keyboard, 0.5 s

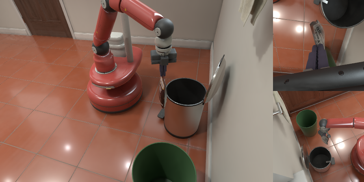R 81 520 668, -1 100 0, 100 1 3, 2. Camera 1084, -6 68 73, 100 9 0

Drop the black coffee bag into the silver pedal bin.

> d99 r13 w64 e8 x2
